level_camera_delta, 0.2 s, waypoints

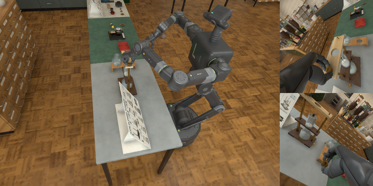R 128 850 1256, 0 100 -1, -98 0 -21, 18, tips 14 30 124, 24 63 125, 6 64 125, -10 43 56, -22 42 51. L -36 764 937, -1 100 0, 83 1 -56, 14, tips 21 -32 124, 24 -64 126, 5 -58 124, -10 -43 56, -22 -42 51. Base. Camera 1101, 4 76 65, 100 -6 0

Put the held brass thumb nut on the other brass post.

R500500500500500500485t501511497i499496499m500495498r500500500l501499501 L500500500500500500487t489469486i496520492m501509495r500501500l500501500 B500500500
